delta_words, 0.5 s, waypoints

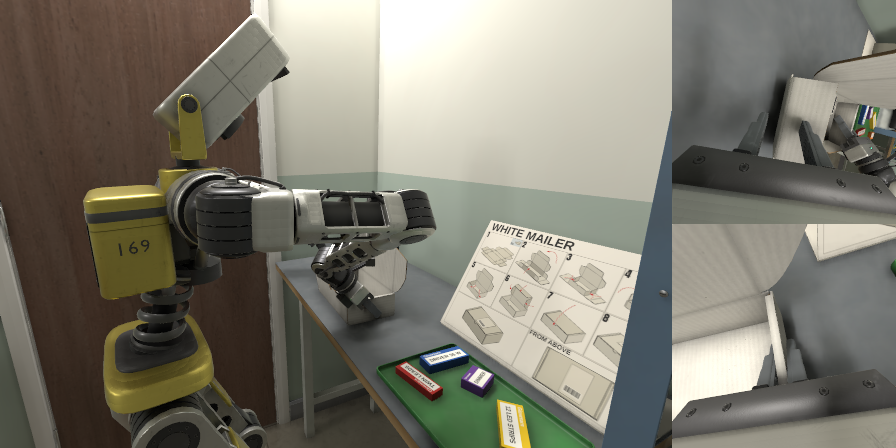R 100 430 810, 61 76 24, 36 0 -93, 9. L -20 367 1067, 49 79 -37, 31 -55 -77, 44. Base. Camera 455, 0 23 97, 100 1 0

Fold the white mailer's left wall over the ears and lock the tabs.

R right 2 down 11 away 1 tipaway 0 close 2 L right 23 down 16 near 53 tipaway 3 tipleft 2 close 4 B500500500
